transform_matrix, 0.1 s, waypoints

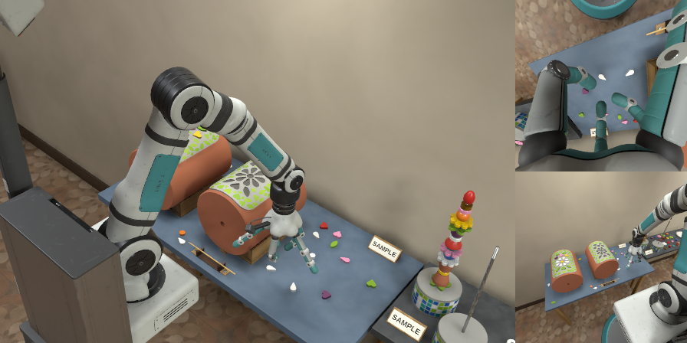R 449 -121 171, -6 -4 -100, 95 30 -7, 34, tips 0 -25 133, 112 -36 129, 15 20 133, -14 20 132, -112 -36 130. Base. Camera -457 -771 1298, 61 50 -61, 66 -75 4
matrix: -0.305 0.950 -0.064 0.449 0.952 0.302 -0.040 -0.121 -0.019 -0.073 -0.997 0.171; gripper: 0.034; thumb: 0.000 -0.025 0.133; index: 0.112 -0.036 0.129; middle: 0.015 0.020 0.133; ring: -0.014 0.020 0.132; little: -0.112 -0.036 0.130
base: 0.000 0.000 0.000

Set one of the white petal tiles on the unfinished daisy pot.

matrix: 0.342 0.938 -0.045 0.463 0.938 -0.344 -0.042 -0.155 -0.055 -0.028 -0.998 0.110; gripper: 0.033; index: 0.112 -0.037 0.129; middle: 0.014 0.019 0.133; ring: -0.014 0.020 0.133
base: 0.000 0.001 0.000
